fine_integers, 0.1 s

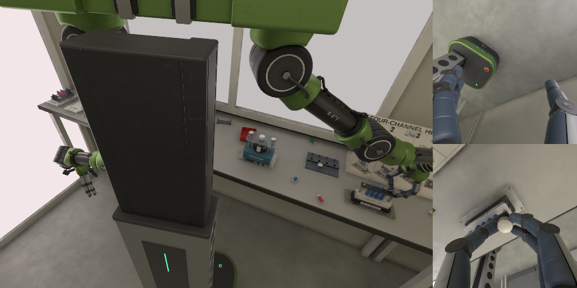R 275 -799 972, 0 0 -100, -69 -73 0, 19, tips 0 -20 146, 12 15 148, -12 16 147. L 195 548 765, -4 -24 -97, 87 47 -15, 126, tips 0 75 145, 12 -74 147, -12 -74 147. Base. Camera -453 -177 1663, 77 13 -63, 19 -98 4
27550,-79947,97239,-29168,11629,33,1884,0,-2005,14574,1152,1550,14753,-1151,1629,14687,19536,54782,76462,15277,26202,-3491,12610,0,7518,14543,1151,-7409,14653,-1152,-7409,14653,0,0,0

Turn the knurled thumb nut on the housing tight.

27546,-79955,97151,-28307,13568,53,210,0,-885,14224,1152,864,14447,-1151,1097,14483,19537,54754,76485,15272,26192,-3500,12610,0,7519,14542,1152,-7410,14652,-1152,-7410,14652,-1,-1,-1
